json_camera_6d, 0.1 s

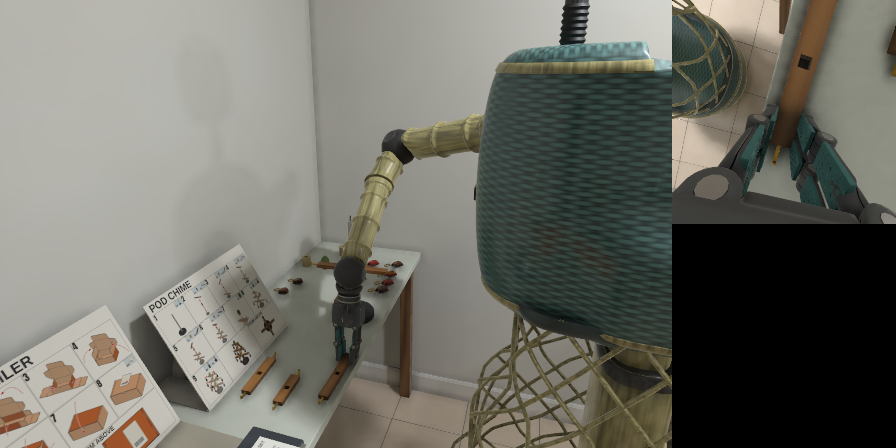R 32 360 1334, -2 99 16, -93 -8 37, 25. Base. Camera 803, -4 -94 -33
{"arm": {"position": [0.032, 0.360, 1.334], "rotation": [-0.374, 0.142, -0.916, -0.927, -0.082, 0.366], "gripper": 0.025}, "base": [0.000, 0.000, 0.000]}

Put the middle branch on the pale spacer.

{"arm": {"position": [0.031, 0.347, 1.329], "rotation": [-0.375, 0.142, -0.916, -0.927, -0.083, 0.366], "gripper": 0.000}, "base": [0.000, 0.000, 0.000]}
